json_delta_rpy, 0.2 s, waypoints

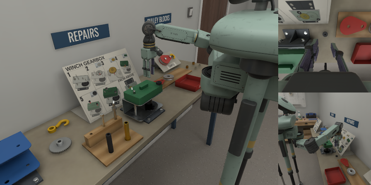R 658 -127 153, 1 0 -100, -1 -100 0, 39. Base. Camera 37 610 536, 62 -63 -47, -73 -68 -5

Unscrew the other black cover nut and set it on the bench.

{"arm": {"position": {"x": -11.3, "y": 7.2, "z": 28.0}, "rotation": {"roll": 0.0, "pitch": 0.5, "yaw": -17.0}}, "base": {"forward": -0.1, "left": 0.1, "turn_left": 0.0}}
